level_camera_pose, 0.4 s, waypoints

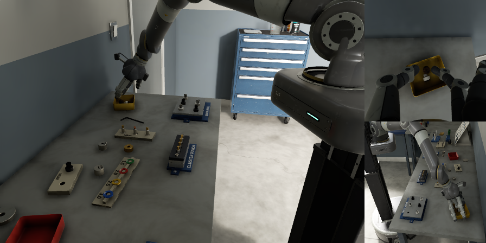R -269 416 1127, -53 84 13, 23 0 97, 28, tips 0 -27 175, 30 125 157, 0 25 178, -30 123 159. Camera 483, 1 44 90, 100 -2 0
R433604532447584513523500597028t500500500i500500500m500500500r500500500

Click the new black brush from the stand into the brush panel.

R432591515448584513523500597030t500499500i500499500m500501500r500502498
